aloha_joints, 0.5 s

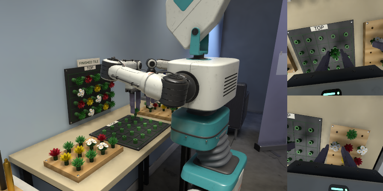R joints 84 48 -79 95 87 -97 40, 492 -259 89, 0 1 -100, 10 -99 -1, 53. L joints 98 0 -96 74 100 -86 79, 461 -63 95, 0 0 -100, 9 -100 0, 43. Torso joints 364. Base. Camera -281 837 489, 58 -77 -25, -80 -60 0
[1.711, -0.009, -1.677, 1.284, 1.738, -1.510, 1.374, 0.34, 1.473, 0.844, -1.373, 1.652, 1.519, -1.695, 0.695, 0.41, 0.364, 0.000, 0.000, 0.000]

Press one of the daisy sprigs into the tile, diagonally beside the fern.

[1.641, -0.013, -1.714, 1.279, 1.684, -1.456, 1.374, 0.33, 1.410, 0.844, -1.392, 1.653, 1.474, -1.634, 0.698, 0.35, 0.364, 0.000, 0.000, 0.000]
